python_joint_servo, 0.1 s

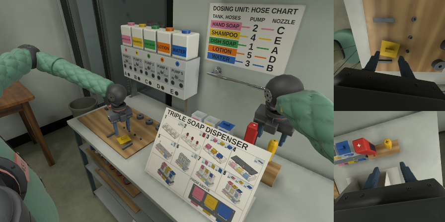R joints 91 65 -87 114 -103 80 -131, 766 -370 259, 33 1 -94, 1 -100 -1, 57. L joints 90 59 -107 129 79 -77 149, 577 243 79, 0 0 -100, 98 -20 0, 52. Torso joints 614. Base. Camera 163 -458 669, 62 58 -52, 68 -73 0
right.servo_j([1.587, 1.142, -1.515, 1.985, -1.790, 1.395, -2.288])
right.gripper.move(0.057)
left.servo_j([1.570, 1.036, -1.868, 2.252, 1.372, -1.335, 2.606])
left.gripper.move(0.052)
torso.move(0.614)
base.move(0.000, 0.000, 0.000)

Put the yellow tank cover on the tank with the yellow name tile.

left.servo_j([1.547, 1.032, -1.874, 2.241, 1.348, -1.321, 2.606])
